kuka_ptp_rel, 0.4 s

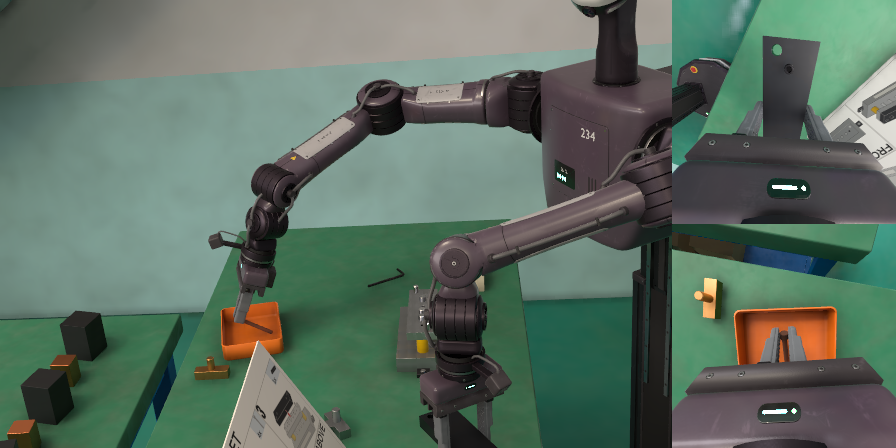R joints 89 46 -109 62 -53 -4 -55, 670 -398 58, 36 -11 -93, -27 -96 0, 12. L joints 114 39 -129 80 -69 22 38, 569 300 140, 0 0 -100, 100 0 0, 56. Torso joints 769. Base. Camera 1189 1382 1053, -35 -84 -41, -90 42 -9

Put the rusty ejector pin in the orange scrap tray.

R: PTP_REL {A1 -4.27, A2 0.07, A3 -0.42, A4 -0.28, A5 8.41, A6 -3.55, A7 -0.41}
R: GRIP(0.0)
L: GRIP(45.7)
